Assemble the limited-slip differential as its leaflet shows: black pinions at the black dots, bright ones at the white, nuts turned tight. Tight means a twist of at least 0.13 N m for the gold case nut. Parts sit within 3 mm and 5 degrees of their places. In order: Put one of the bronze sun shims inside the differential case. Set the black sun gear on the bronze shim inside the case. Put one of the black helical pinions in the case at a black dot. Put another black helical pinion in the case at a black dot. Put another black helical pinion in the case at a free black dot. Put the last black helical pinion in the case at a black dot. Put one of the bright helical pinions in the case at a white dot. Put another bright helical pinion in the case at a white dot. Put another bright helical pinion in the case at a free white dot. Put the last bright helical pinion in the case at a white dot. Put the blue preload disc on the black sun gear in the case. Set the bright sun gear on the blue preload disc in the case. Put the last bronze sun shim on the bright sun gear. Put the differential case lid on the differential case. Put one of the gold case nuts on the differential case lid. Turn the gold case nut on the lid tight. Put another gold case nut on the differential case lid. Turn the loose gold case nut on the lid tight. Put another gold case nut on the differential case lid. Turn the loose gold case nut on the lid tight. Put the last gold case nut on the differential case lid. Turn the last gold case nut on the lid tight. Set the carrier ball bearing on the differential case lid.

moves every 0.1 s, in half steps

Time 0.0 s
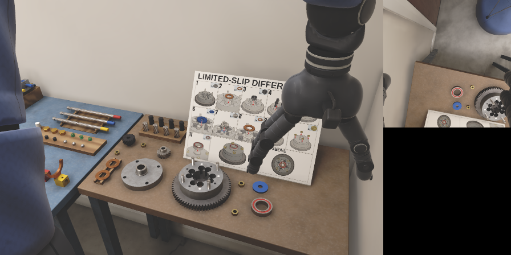C535 R544593354499600500402500521152t500408677i515590678m485590678e441454362

R496498498
B497502504
B490509516
R496494498 B481517532
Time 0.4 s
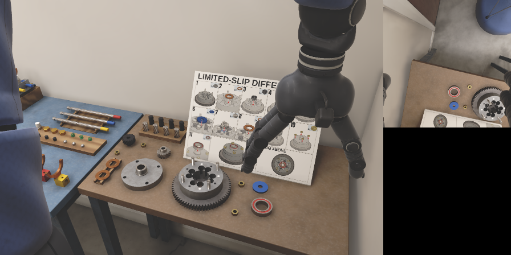C535 R542594356499600499402499519152t500408677i515590678m485590678e438454362

B472525547
B464531559
B458536568
B455537573
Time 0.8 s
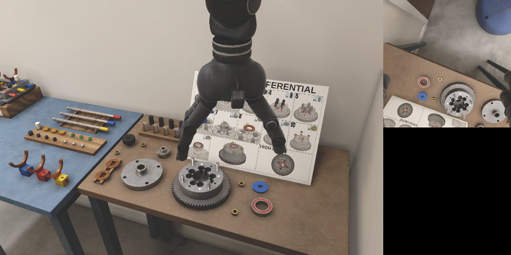C535 R507593369500600499400500500152t500408677i515590678m485590678e410454357

B455537573
B457536570
B462532561
B470526550
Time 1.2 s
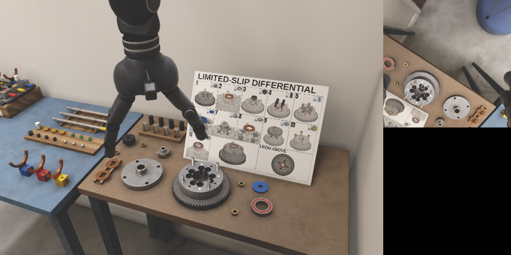C535 R473593377500600499402500481152t500408677i515590678m485590678e379454347

B479519536
B489511519
hold
hold
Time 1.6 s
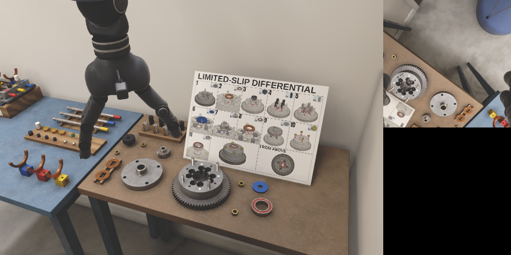C535 R464594379500600499403500476152t500408677i515590678m485590678e368454342

hold
hold
hold
hold
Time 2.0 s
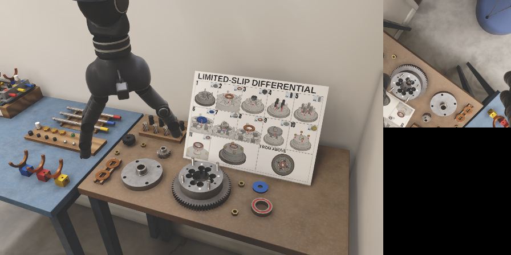C535 R464593378500600499403500477152t500408677i515590678m485590678e368454341

hold
hold
hold
hold
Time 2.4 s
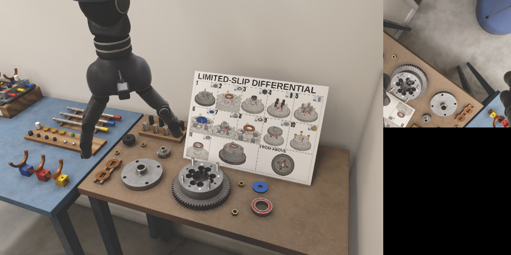C535 R464593378500600499403499477152t500408677i515590678m485590678e368454342

hold
hold
hold
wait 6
R496500500t500505500i500495500m500495500
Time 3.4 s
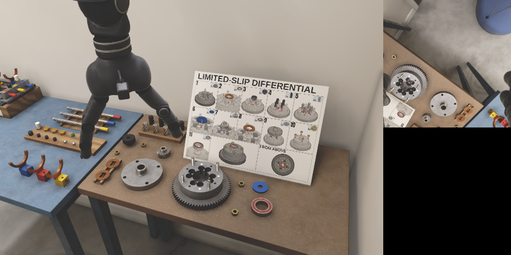C535 R464593378500600499403499477152t500408677i515590678m485590678e368454342

R492506505500502500500t500512500i500488500m500488500
R489512511500506500500
R484518516500508500500t500510499i500490499m500490499
R478524521502510500500t500508499i500489499m500489499
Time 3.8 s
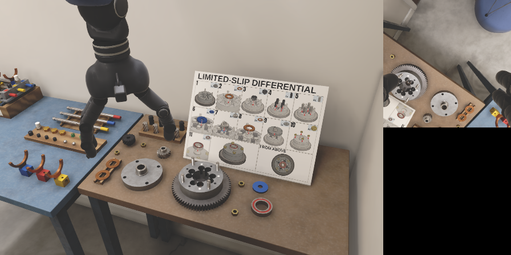C535 R462596380500600499402499479137t500419677i515579679m485579678e367455344

R475530527502512500500t500507500i500489500m500489500
R472536533500514500500t500506500i500488500m500488500
R466542540500516500500t500506500i500487500m500487500e504520536
R464546542502516500500t500507500i500488500m500488500e504522536
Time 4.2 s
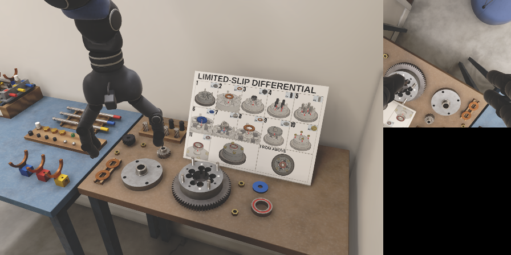C535 R456604388500600499401500490112t500429677i515563678m485563678e366459350

R464546542502516500500t500508500i500488500m500488500e502524536
R462548542502516500500t500509500i500488500m500488500
R462546542502518500500t500509500i500488496m500488496
R462546542502518500500t500509500i500488491m500488491
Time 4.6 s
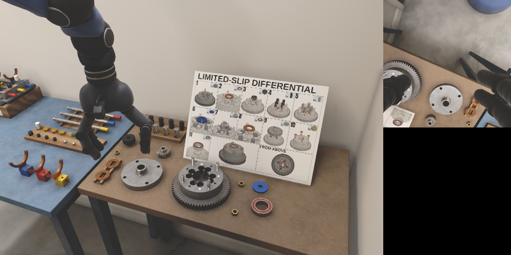C535 R449615398500600499400500502087t500439677i515548677m485548677e364465357

R462546542502516502500t500509500i500487484m500487484
R463548544502516502500t500510500i500495493m500495493e504528540
R463548544502518500500t500511495i500496492m500496492e504528538
R462548542502518500500t500512490i500498495m500498495
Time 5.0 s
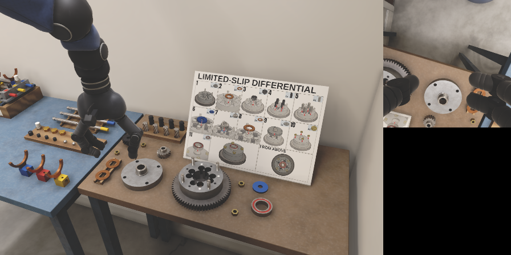C535 R442624406500600499401500513066t500449677i515537665m485537665e363470364

R462546542502518500500t500512485
R464546542502518500500t500511490i500498499m500498499
R464546542502516500500t500511499i500494498m500494498
R463548544502516502500t500499500i500500499m500500499
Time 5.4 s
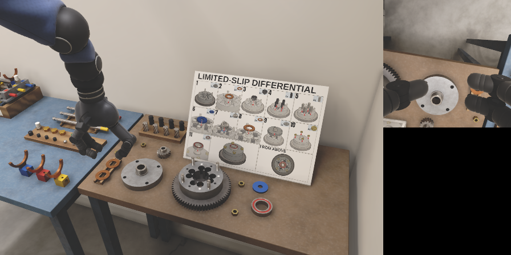C535 R434636417500600499404500527045t500466663i515533661m485533661e361477371

R462548542502518502500t500499496i500500499m500500499
R465546544502518500500t500496496i500503500m500503500e506534534
R464546542502518500500t500499496m500502501
R462546542502516500500
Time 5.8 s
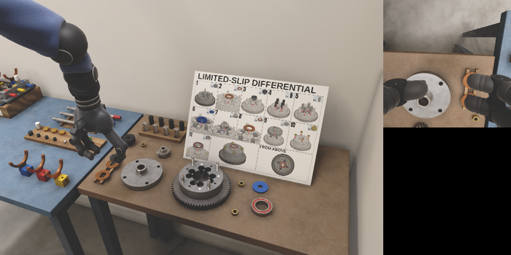C535 R427647427500600500408500540048t500464660i515534659m485534660e361484377

R462548542502516500500
R463546544502516500500e476560539
R466544542502518500500e470566540
R468540536500516500500e482554534
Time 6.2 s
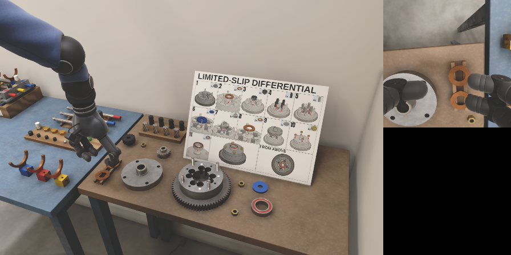C535 R419657436500600500414501551048t500464659i515534660m485535660e356494384

R473532529502512502500
R479526525502510502500
R482522518502508500500
R487514513
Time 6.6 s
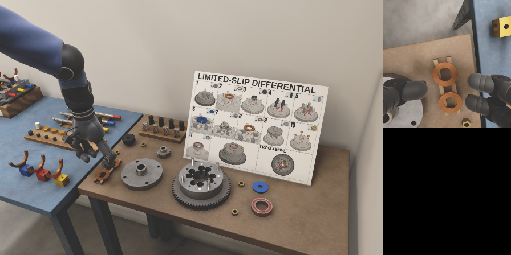C535 R415664442500600500418500558048t500464659i515534660m485535660e355500387

R489506507502502500500
R494500503
R498498500500502500500
hold
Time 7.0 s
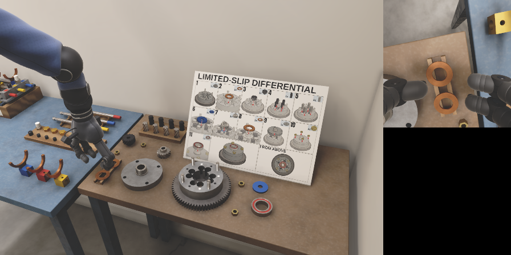C535 R414665444500600500419500559048t500464659i515534660m485535660e355501388

hold
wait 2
R498494496
R497492494
hold
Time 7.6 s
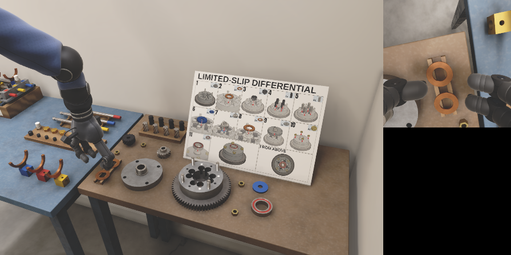C535 R414665443500600500419500559048t500464659i515534660m485535660e355500388

hold
hold
R504510496
R507526493
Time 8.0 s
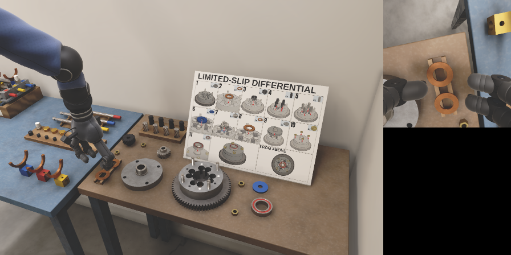C535 R414666443500600500419500559048t500464659i515534660m485535660e355501388

R511542491e489556529
R513550489e481568532
R507542491e491554527
R504526496
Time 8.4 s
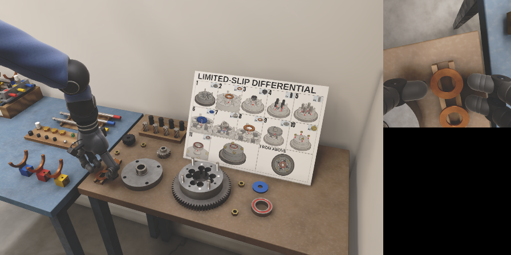C535 R416676442500600500419500559048t500464659i515534660m485535660e352511393

R502510496
hold
hold
hold
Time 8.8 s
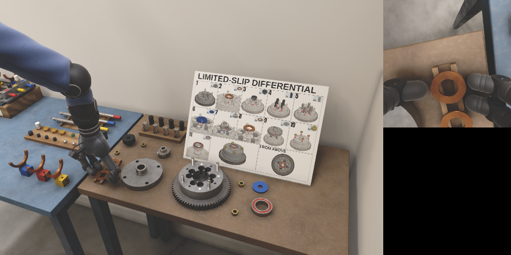C535 R417677441500600500419500559048t500464659i515534660m485535660e353512394

Rt500504500i500496501m500496500
Ri500495501m500495500
Rt500504500
Rt500506500i500495500m500495500
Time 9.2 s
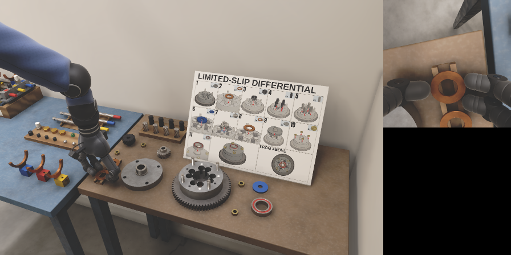C535 R417677441500600500419500559040t500468659i515530660m485530660e353512394

Ri500495500m500495500
Rt500500499i500499500m500499500
Rt500500499i500498499m500498499
Rt500502498i500497498m500497498
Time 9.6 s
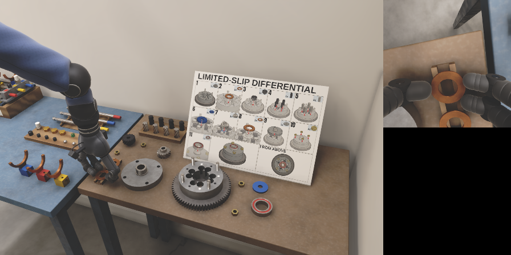C535 R416677441500600500419500559037t500469659i515529661m485529661e353512394

R500498498m500498499
Rt500503499m500497499
R500496498
R500488498i500498500
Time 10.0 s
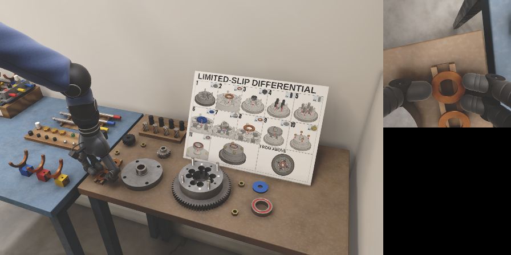C535 R417677441500600500419500559036t500470658i515528659m485528660e353512394

R500476498
R506458497500498500500
R519448494500496500500t500502500m500499500
R559452485500494500500
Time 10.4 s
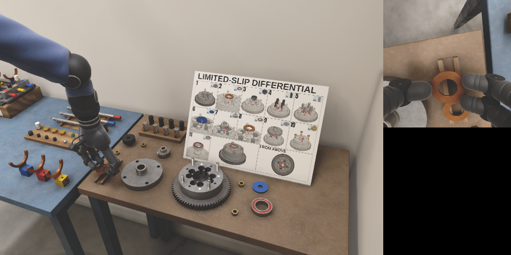C535 R420669441500600500418500557035t500470659i515528660m485528660e353508391

R598464479500492500500
R622472476500490500500t500502499m500498499
R628474476500490500500e587496526
R626472474500490500500t500503499m500497499e591496524
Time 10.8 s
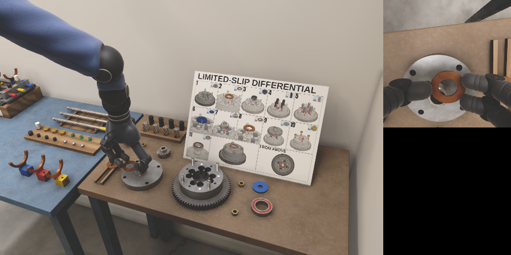C535 R445664436500600500414500551035t500470659i515527660m485528660e367505395

R624470474500490498500i500497499e589500522
R624472474500488498500
R624472474500488498500
R626474474500490498500
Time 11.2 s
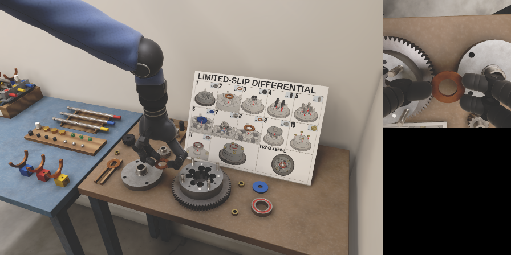C535 R472658431500600500410500544035t500470659i515527660m485527660e386504399

R624474476500490498500
R610480478500492500500
R592484480500492500500
R565496485502494498500i500498500
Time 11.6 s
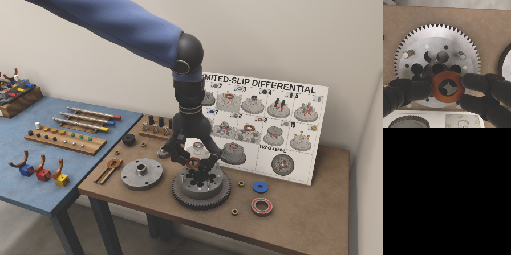C535 R494655427499600500408500538035t500470659i515527660m485527660e403506401

R535504490502494498500m500498500
R512504497e523512506
hold
Rm500498499
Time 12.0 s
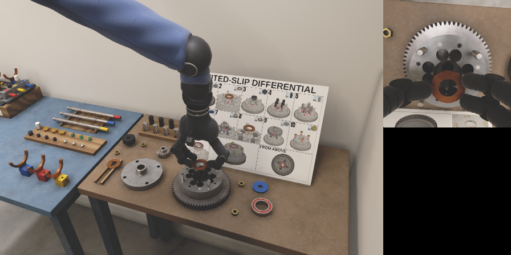C535 R497656427500600500407500536035t500470659i515528660m485527660e407507401

hold
R498498496
R498512496
R499526494
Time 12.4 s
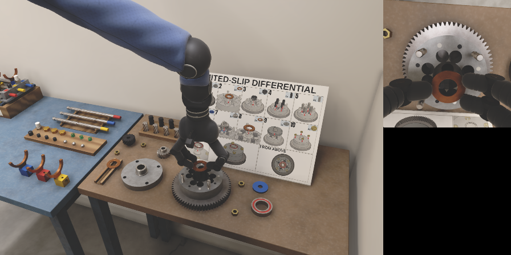C535 R497658426500600500407500536035t500470659i515528660m485527660e407507402

R499536494
R500536496
R498528498
R498518498
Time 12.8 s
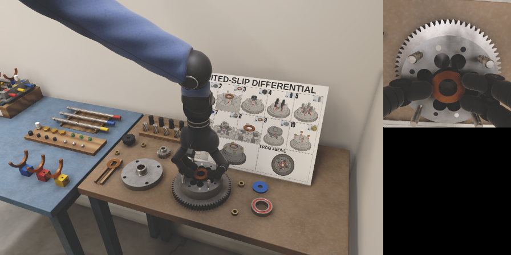C535 R497666426500600500407500536035t500470659i515528660m485527660e409513404

hold
hold
hold
Rt500501500i500499500m500499500
Rt500499500i500499500m500499500
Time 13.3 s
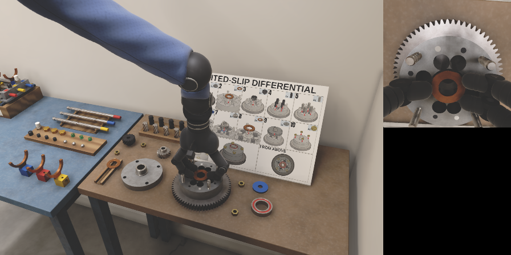C535 R497666426500600500407500536035t500470659i515527661m485527660e409513405

Rt500498500i500502500m500502500
Rt500497500i500503500m500503500
Rt500495500i500506500m500506500
Ri500506500m500506500
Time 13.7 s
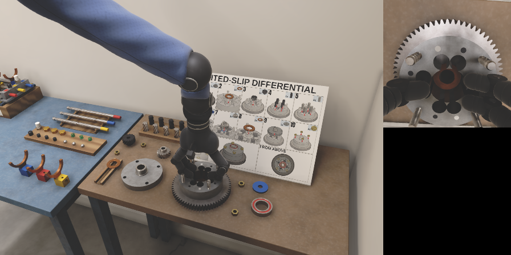C535 R497666426500600500407500536043t500466659i515531661m485531661e409513405

hold
hold
R498490498
R498480498
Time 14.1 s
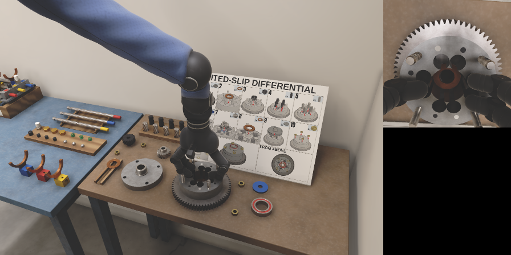C535 R497666426500600500407500536048t500464659i515534661m485534661e409513405

R494460499500498500500
R488440503500494500500
R464444520500488500500
R424472545500484500500
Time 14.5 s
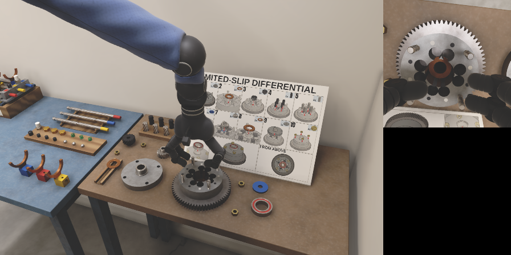C535 R492656429500600501405500531048t500464659i515534661m485534661e404507402

R394504562500482500500
R385516569500482500500
R387518567500480500500e434522505
R389518567500480500500e440520503
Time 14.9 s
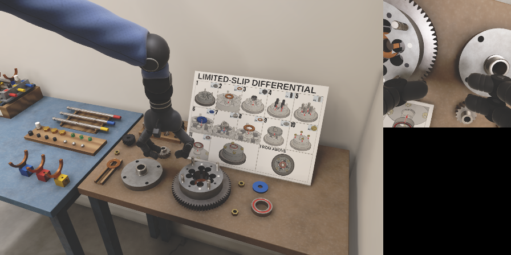C535 R468660444500600500402500517048t500464659i515534661m485534661e387510402

R391518565500480500500
R389518567500480500500
R389518565500480502500
R387518567502480502500
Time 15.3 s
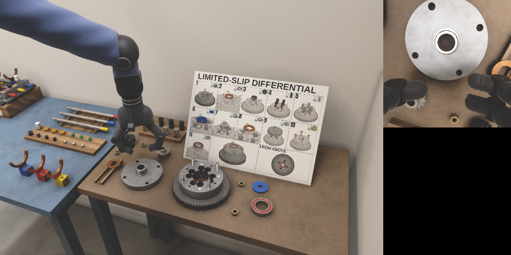C535 R445664458500600499400500503048t500464659i515534661m485534661e373514402

R394518574502478500500e443552508
R405518583502476500500e449568516
R433514588500478502500e486562522
R474508591502480502500e531550529
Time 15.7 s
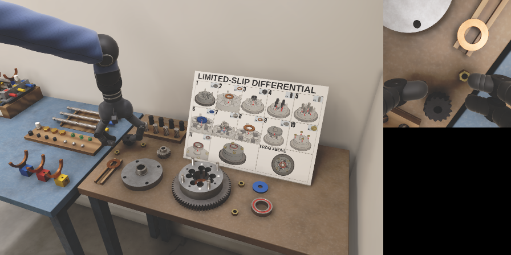C535 R428668476501600499401500487048t500464659i515535661m485534661e363524403

R507502578502482502500
R520498554502488502500
R515496528502494500500
hold
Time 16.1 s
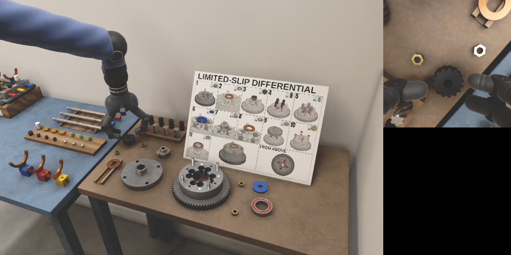C535 R431669486500600499402500479048t500464659i515535661m485534661e370530407

hold
hold
R502496498
hold
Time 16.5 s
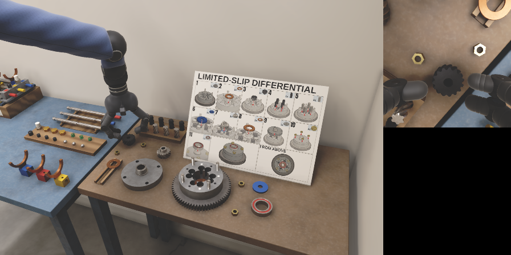C535 R431669487500600500402500479048t500464659i515535661m485534661e370530407

hold
R500496498
R502496498
hold
hold
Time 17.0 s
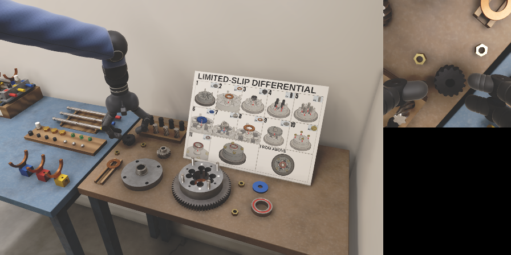C535 R432669487500600500402500479048t500464659i515535661m485534661e370530407

hold
R496512496e501528510
R494526497e492552515
R496532496e498552516
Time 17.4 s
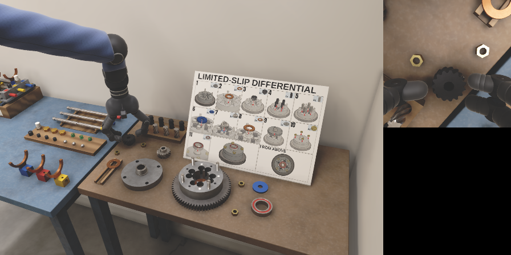C535 R431673486500600500402500479048t500464659i515535661m485534661e368534408

R498526498e508536513
R500512498e513522511
R500502496
hold
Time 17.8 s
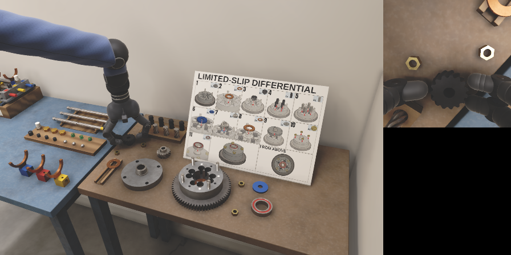C535 R431676486500600500402500479048t500464659i515535661m485534661e368537409

hold
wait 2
R498496498
R496496498
hold
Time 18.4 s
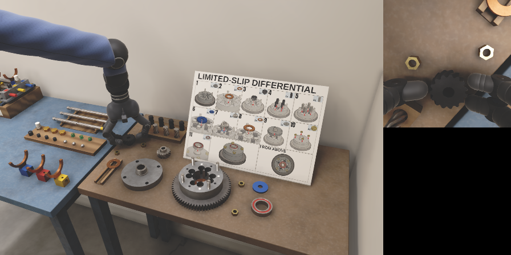C535 R431676487500600500402500479048t500464659i515535661m485534661e368537409

hold
hold
Rt500504500i500495500m500495500
hold
hold
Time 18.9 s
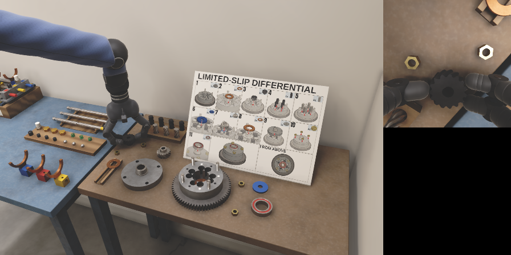C535 R431676487500600500402500479042t500467659i515531661m485531661e368537409

Ri500494499m500494499
Rt500503499i500498499m500498499
Rt500506497i500496498m500497498
Rt500509496i500495497m500495497
hold
Rt500508497i500494498m500494498
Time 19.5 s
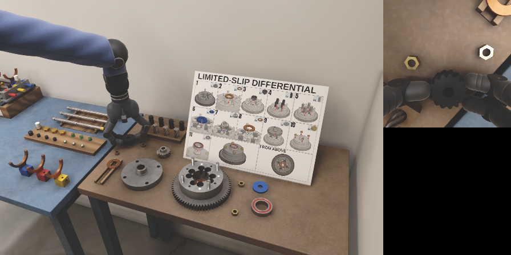C535 R431676487500600500402500479039t500468658i515530660m485530660e368537409

hold
R498490498
R498482498
R500466496500502500500
R505450491500504500500
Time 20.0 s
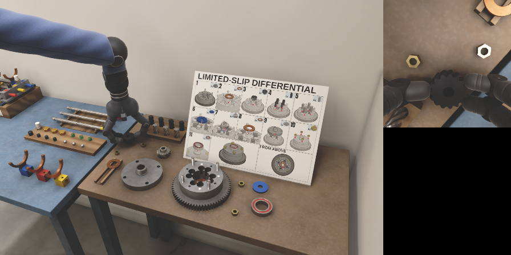C535 R431673487500600500402500480039t500468658i515530660m485530660e367535408

R525444473500508500500
R554452446500514500500
R580462423500518502500
R589466416500518502500
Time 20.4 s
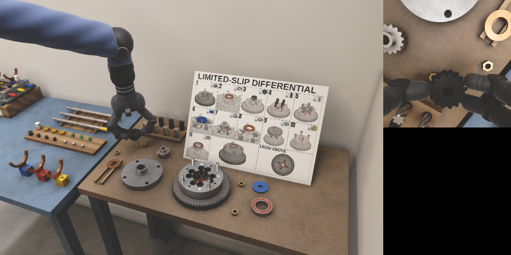C535 R441664477500600501401500489039t500468658i515530660m485530660e369527406

R591466415498520500500
R591466413498522498500
R591464413498522498500
R591464413498522500500
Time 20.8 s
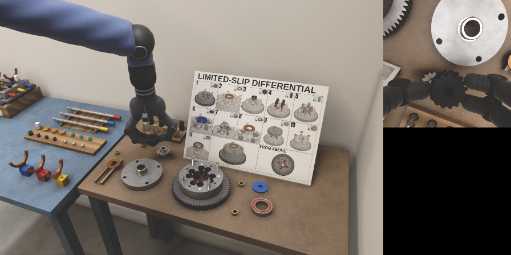C535 R458659462500600501400500502039t500468658i515530660m485530660e376521405

R593464413500522500500
R591466413500522498500
R589466414498520498500e564480499
R591466413498520500500e572478498
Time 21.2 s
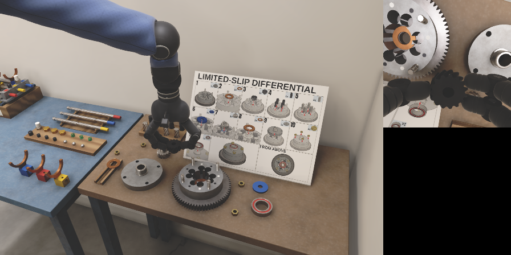C535 R479652442500600500402500519039t500468658i515530660m485530660e387515404

R586474420500520500500e570488500
R575488429500520498500e563498503
R555502448498518498500e553506504
R527514469498514500500
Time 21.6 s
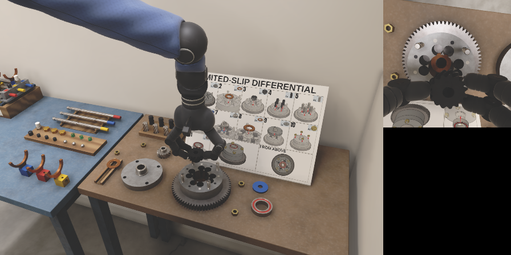C535 R495650428499600501406499533039t500468658i515530660m485530660e399511404

R511516487500510498500
R502506496500504498500
hold
hold
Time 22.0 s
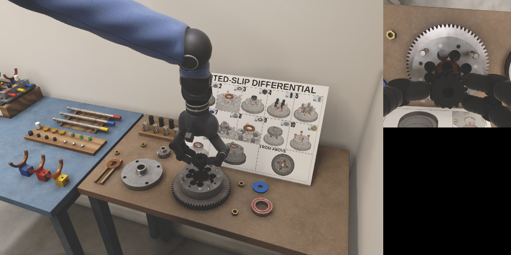C535 R497652426500600500407500537039t500468658i515530660m485530660e401513404

hold
R500508498
R500522500
R498538500
